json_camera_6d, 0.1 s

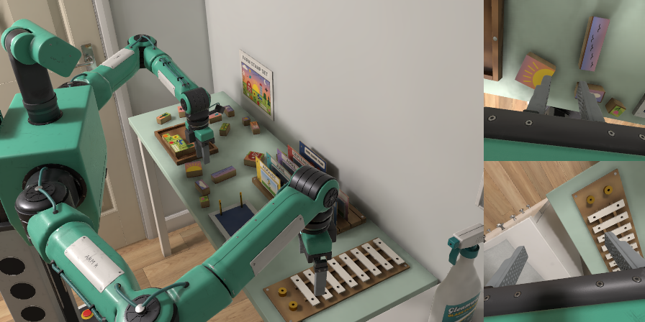R 145 222 1047, 6 82 57, -15 -55 82, 110. L -128 -14 1657, 7 82 57, 52 46 -72, 37. Base. Camera 1004, -6 -82 -57
{"right": {"position": [0.145, 0.222, 1.047], "rotation": [-0.987, 0.134, -0.092, -0.152, -0.552, 0.820], "gripper": 0.110}, "left": {"position": [-0.128, -0.014, 1.657], "rotation": [0.849, -0.346, 0.400, 0.524, 0.457, -0.718], "gripper": 0.037}, "base": [0.000, 0.000, 0.000]}

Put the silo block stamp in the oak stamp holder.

{"right": {"position": [0.145, 0.222, 1.047], "rotation": [-0.987, 0.134, -0.093, -0.152, -0.553, 0.820], "gripper": 0.110}, "left": {"position": [-0.108, 0.013, 1.603], "rotation": [0.835, -0.351, 0.423, 0.546, 0.441, -0.713], "gripper": 0.037}, "base": [0.000, 0.000, 0.000]}
